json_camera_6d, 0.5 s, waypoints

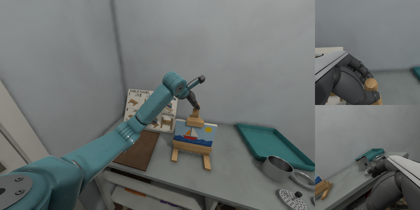R 411 421 167, -51 -12 86, 83 -32 45, 96, tips 15 -12 123, 21 106 124, 4 106 125. L 199 1 537, 64 69 33, -1 44 -90, 23, tips 15 -25 124, 21 -65 125, 4 -61 126. Base. Head 38 26. Camera 536, 0 -90 -44
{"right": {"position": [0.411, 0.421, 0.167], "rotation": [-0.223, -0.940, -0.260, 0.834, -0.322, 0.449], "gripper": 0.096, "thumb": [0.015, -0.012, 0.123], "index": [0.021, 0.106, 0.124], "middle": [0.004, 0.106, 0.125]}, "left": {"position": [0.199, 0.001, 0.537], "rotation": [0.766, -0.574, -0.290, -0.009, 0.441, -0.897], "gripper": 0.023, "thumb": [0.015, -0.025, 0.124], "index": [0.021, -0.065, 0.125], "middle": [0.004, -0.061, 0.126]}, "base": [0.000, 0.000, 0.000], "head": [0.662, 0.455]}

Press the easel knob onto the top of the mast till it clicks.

{"right": {"position": [0.411, 0.421, 0.167], "rotation": [-0.223, -0.940, -0.260, 0.834, -0.322, 0.449], "gripper": 0.096, "thumb": [0.015, -0.012, 0.123], "index": [0.021, 0.106, 0.124], "middle": [0.004, 0.106, 0.125]}, "left": {"position": [0.203, -0.002, 0.533], "rotation": [0.766, -0.574, -0.290, -0.009, 0.441, -0.897], "gripper": 0.005, "thumb": [0.016, -0.038, 0.121], "index": [0.021, -0.056, 0.123], "middle": [0.004, -0.057, 0.123]}, "base": [0.000, 0.000, 0.000], "head": [0.660, 0.457]}
